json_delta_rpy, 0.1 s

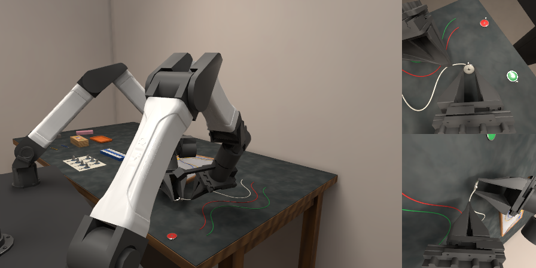R 425 -11 36, 2 52 -85, 13 85 52, 0. L 393 23 30, -24 -62 -75, -95 30 6, 24. Camera -28 -618 394, 60 77 -23, 79 -61 1

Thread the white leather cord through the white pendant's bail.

{"right": {"position": {"x": -0.1, "y": 0.0, "z": -0.6}}, "left": {"rotation": {"roll": 0.0, "pitch": 0.2, "yaw": 0.2}, "grip": 0.30}}
